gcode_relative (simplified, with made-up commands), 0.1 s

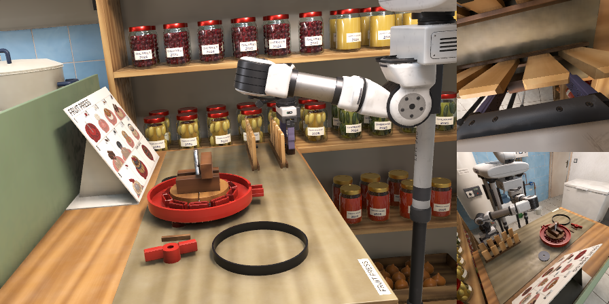R 467 -394 43, 0 0 -100, 6 -100 0, 110. Base. Camera 669 1052 432, 0 -96 -27, -100 2 -8

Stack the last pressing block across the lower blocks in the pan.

G91 G1 X-0.5 Y-0.3 Z0.0 A0.0 B0.0 C0.0 S70.0
